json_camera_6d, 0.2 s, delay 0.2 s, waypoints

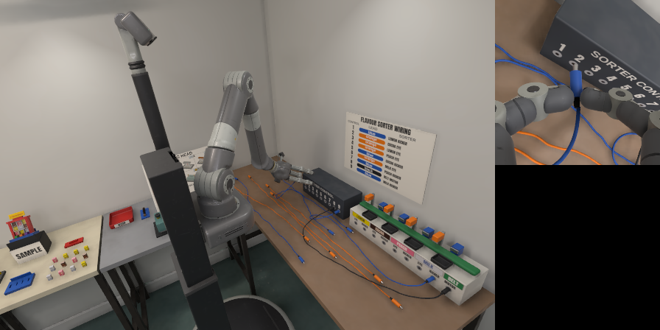R 267 78 1408, 75 37 55, 62 -11 -77, 5, tips 0 -16 158, 30 95 176, 0 13 160, -30 108 170. Base. Camera 882, -14 -88 -45
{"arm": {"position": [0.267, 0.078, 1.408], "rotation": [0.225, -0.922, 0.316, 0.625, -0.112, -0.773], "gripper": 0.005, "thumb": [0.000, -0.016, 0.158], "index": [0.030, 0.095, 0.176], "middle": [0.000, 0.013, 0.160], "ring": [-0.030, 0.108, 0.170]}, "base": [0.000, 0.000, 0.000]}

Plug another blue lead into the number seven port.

{"arm": {"position": [0.318, 0.139, 1.347], "rotation": [0.348, -0.902, 0.256, 0.435, -0.087, -0.896], "gripper": 0.000, "thumb": [0.000, -0.009, 0.154], "index": [0.030, 0.094, 0.176], "middle": [0.000, 0.002, 0.154], "ring": [-0.030, 0.109, 0.169]}, "base": [0.000, 0.000, 0.001]}
